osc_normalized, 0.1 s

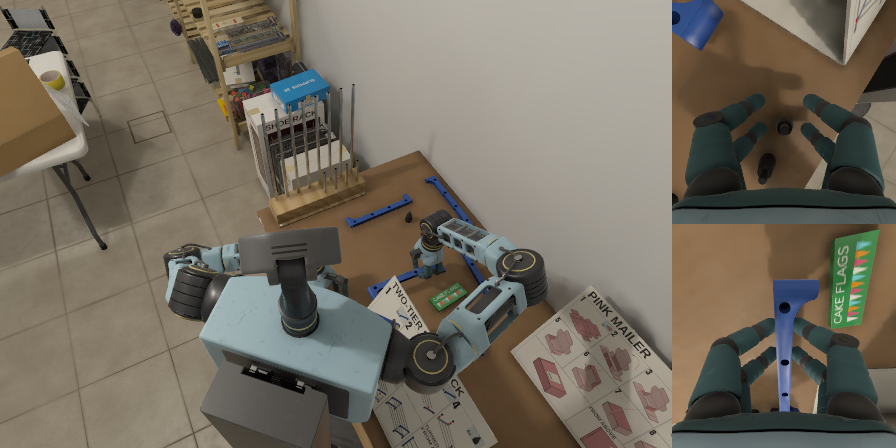R 497 -195 70, 0 1 -100, -75 -66 0, 12, tips 19 -14 130, 19 14 131, -19 14 131, -19 -14 131. L 329 29 41, -13 -45 -88, -96 27 0, 39, tips 19 28 131, 19 -28 131, -19 -28 131, -19 28 131. Base. Camera -264 -177 1273, 56 19 -81, 31 -95 -1

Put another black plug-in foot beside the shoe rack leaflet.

[0.000, 0.000, 0.000, 0.000, 0.000, 0.000, 1.00, 0.000, 0.000, 0.000, 0.000, 0.000, 0.000, 0.000, 0.000, 0.000, 0.000, 0.000, 0.000, -0.001, 0.000, -0.007, 0.000, 0.000, 0.000, 0.30, 0.000, 0.000, 0.000, 0.000, 0.000, 0.000, 0.000, 0.000, 0.000, 0.000, 0.000, 0.000, 0.000, 0.000, 0.000]
